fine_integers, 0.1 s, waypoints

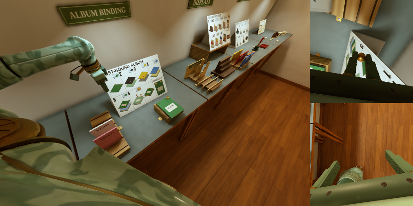R 305 -432 421, 42 -10 -90, -21 -98 1, 110. L 382 460 222, 8 -4 -100, 39 92 0, 19. Base. Head 26 49. Camera 112 34 590, 60 28 -75, 43 -90 0
30453,-43241,42114,29941,-3076,6836,11000,38239,45981,22218,6048,29907,-285,1904,0,0,0,4457,8506

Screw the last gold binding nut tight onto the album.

30452,-43271,42069,29949,-3076,6844,11000,41400,38592,21751,5518,30167,-428,131,7,-64,3,4287,8490
